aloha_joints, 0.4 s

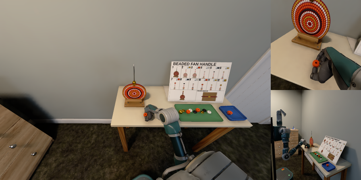R joints -12 12 20 134 25 -82 30, 418 -248 -2, 20 38 -90, 89 -46 0, 13, tips 17 26 107, 17 65 108, 7 44 74, -10 40 66, -21 39 60. Torso joints 527. Base. Head -25 42. Camera 127 -38 556, 67 -31 -67, -42 -91 0
[-0.205, 0.209, 0.356, 2.336, 0.435, -1.428, 0.532, 0.14, 0.017, 0.026, 0.107, 0.017, 0.065, 0.108, 0.007, 0.044, 0.074, -0.010, 0.040, 0.066, -0.021, 0.039, 0.060, 0.527, 0.000, 0.000, 0.000, -0.437, 0.732]

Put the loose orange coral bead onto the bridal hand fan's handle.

[-0.187, 0.220, 0.360, 2.353, 0.442, -1.462, 0.545, 0.00, 0.017, 0.031, 0.105, 0.018, 0.059, 0.106, 0.007, 0.044, 0.069, -0.010, 0.040, 0.061, -0.020, 0.039, 0.056, 0.527, 0.000, 0.000, 0.000, -0.435, 0.733]
